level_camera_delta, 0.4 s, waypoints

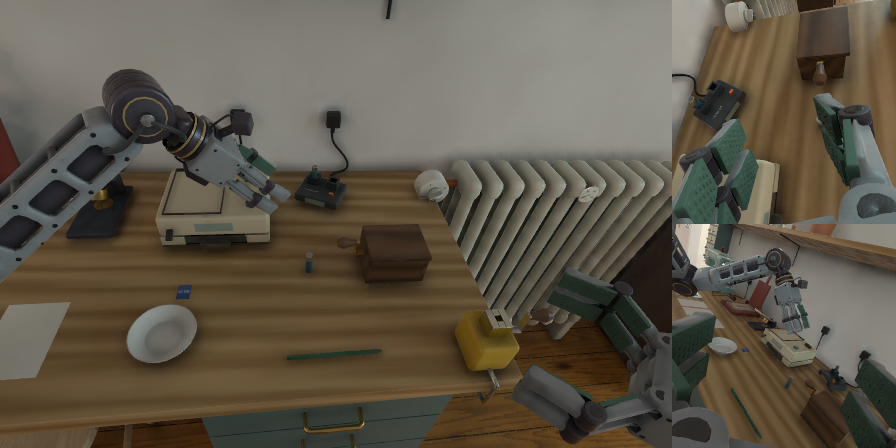R 220 302 199, -81 7 58, 58 -8 81, 112. L -88 396 518, 60 73 33, 43 5 -90, 62. Camera 603, 5 67 74, 100 -8 0

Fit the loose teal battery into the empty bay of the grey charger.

R500500500500500500500 L570596481487513517500
